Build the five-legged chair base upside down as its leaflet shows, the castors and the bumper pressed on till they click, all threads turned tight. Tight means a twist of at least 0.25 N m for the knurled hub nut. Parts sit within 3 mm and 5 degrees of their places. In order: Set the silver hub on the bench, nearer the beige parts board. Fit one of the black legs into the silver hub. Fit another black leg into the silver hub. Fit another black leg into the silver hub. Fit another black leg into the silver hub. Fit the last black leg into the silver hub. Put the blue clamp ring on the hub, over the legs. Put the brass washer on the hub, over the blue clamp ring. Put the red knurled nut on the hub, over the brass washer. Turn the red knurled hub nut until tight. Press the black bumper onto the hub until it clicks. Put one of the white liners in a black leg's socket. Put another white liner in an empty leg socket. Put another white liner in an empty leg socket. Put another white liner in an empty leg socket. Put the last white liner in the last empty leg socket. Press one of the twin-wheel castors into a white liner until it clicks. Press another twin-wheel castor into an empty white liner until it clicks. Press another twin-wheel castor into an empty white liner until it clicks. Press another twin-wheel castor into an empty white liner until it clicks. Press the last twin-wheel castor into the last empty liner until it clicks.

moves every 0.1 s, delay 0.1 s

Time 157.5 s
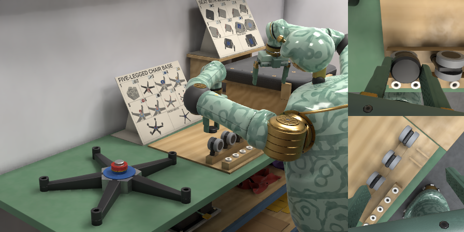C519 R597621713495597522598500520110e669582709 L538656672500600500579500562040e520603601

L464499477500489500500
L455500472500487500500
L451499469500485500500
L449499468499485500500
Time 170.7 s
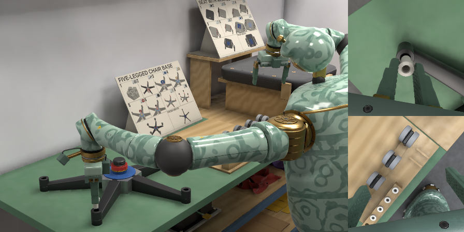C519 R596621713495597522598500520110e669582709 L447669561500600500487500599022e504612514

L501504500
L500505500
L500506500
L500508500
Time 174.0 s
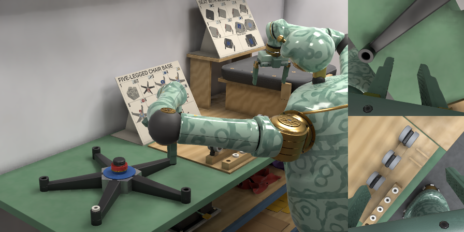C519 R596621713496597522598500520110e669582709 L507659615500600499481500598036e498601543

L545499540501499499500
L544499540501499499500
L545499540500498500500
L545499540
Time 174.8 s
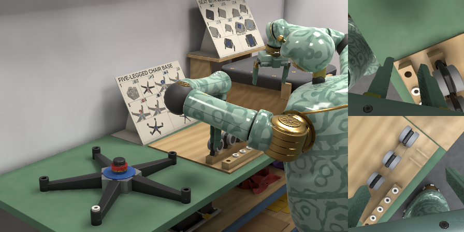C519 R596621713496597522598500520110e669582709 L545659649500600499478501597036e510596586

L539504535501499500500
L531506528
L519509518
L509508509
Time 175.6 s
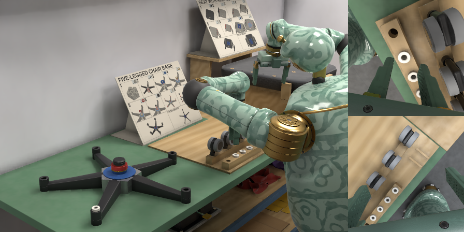C519 R597621713495597522598500520110e669582709 L559663662500600500477500597036e521599600

L508517501
L507521501
L503520500
L501520499
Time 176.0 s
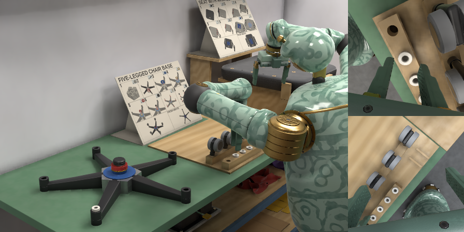C519 R597621713495597522598500520110e669582709 L561672662500600500477500597036e522604602

L500518500
L500513500e500505501
L500507499
L500502499
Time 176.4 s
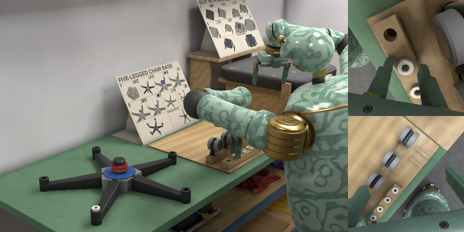C519 R596621713495597522598500520110e669582709 L562678662500600500477500597036e522607603

hold
hold
L500500500500499500464
hold
L501500500500500500500
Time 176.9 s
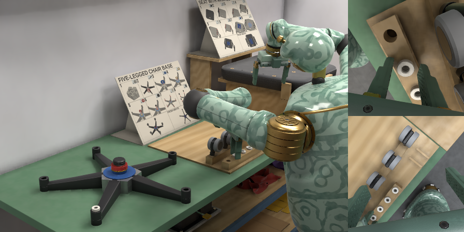C519 R596621713495597522598500520110e669582709 L561678662500600500476500597022e522607603

hold
L500497499
L500488499
L500477499
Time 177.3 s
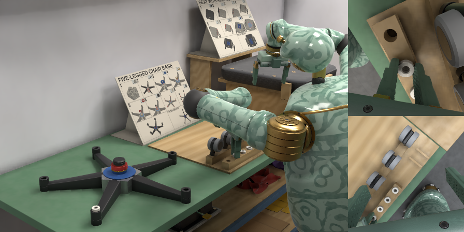C519 R596621713495597522598500520110e669582709 L561676662500600500476500597022e522606602

L500468499
L498466496
L488472481
L477481465
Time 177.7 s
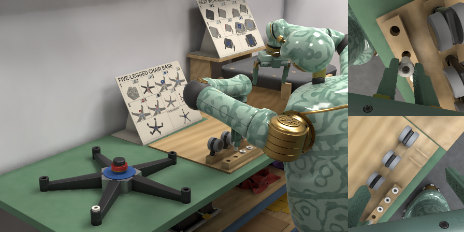C519 R597621713495597522598500520110e669582709 L559663659500600501476499597022e519597598

L470491456
L468497453
L467500451
L467501451
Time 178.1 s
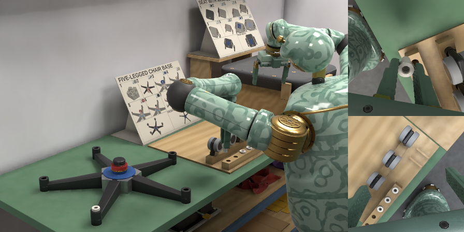C519 R596621713495597522598500520110e669582709 L546661640500600501476499597022e506595578

L467501451
L467501452
L467500451
L467500451
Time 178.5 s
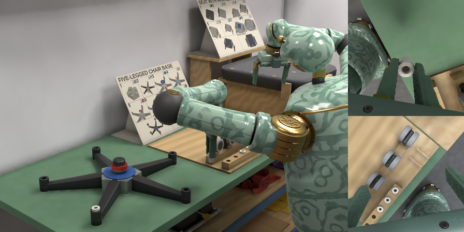C519 R596621713495597522598500520110e669582709 L532661620500600501476499597022e499597554

L467500451
L467502452
L470507456
L475512462
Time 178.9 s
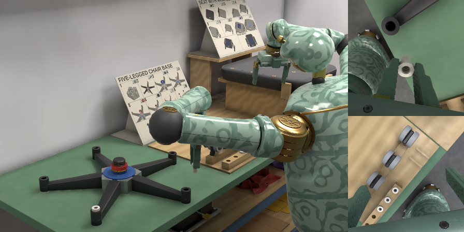C519 R596620712495597522598500520110e669582709 L517662598500600501476499597022e500602529

L485516476
L493517489
L498512497
hold
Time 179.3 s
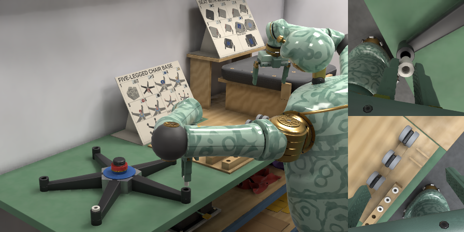C519 R596621713495597522598500520110e669582709 L513668594500600500476500597022e501606522

hold
hold
L500501499
L500503499
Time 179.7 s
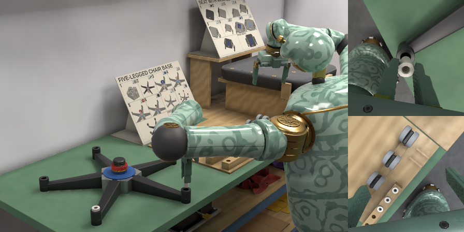C519 R596621713495597522598500520110e669582709 L514668593500600500476500597022e501607522

L500504499
L500505500
L500506500
L500506500
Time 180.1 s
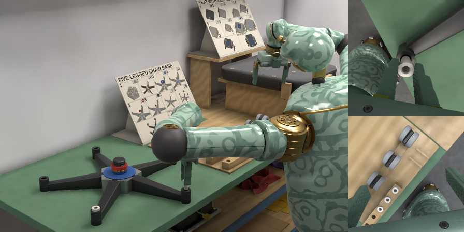C519 R596621713495597522598500520110e669582709 L513671593500600500476500597022e501608522

L500507499
L500508499
L500508498
L500508498
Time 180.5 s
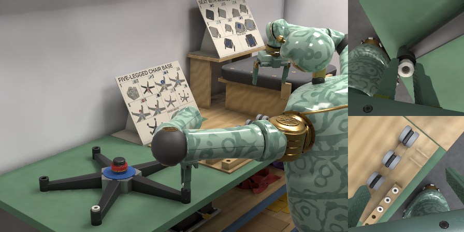C519 R596621713495597522598500520110e669582709 L513674593500600500476500597022e501610522

L501506499
L500503500
L500501500
hold
hold
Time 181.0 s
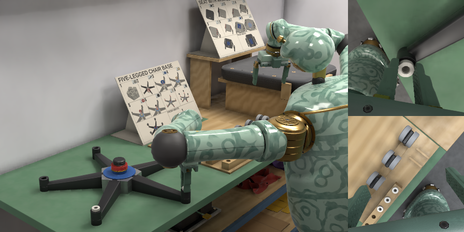C519 R597620713495597522598500520110e669582709 L513676593500600500476500597022e501610522

L500501500500500500514
hold
L501501499
hold
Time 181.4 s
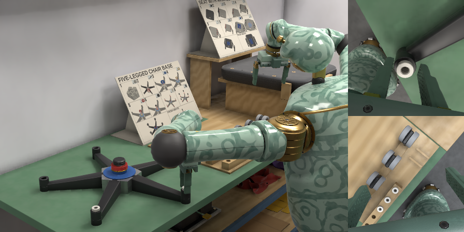C519 R596621713495597522598500520110e669582709 L513676593500600500476500597036e501611522

L501495500
L500487500
L500478500
L501471500
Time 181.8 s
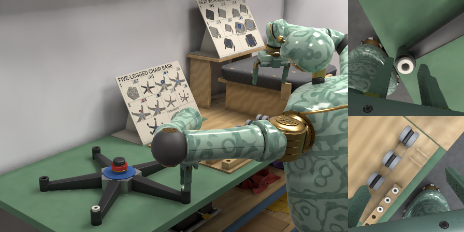C519 R596621713495597522598500520110e669582709 L513671593500600500476500597036e501608521

L501472500
L501478500e502485499
L500485499e502488500
Le500497499
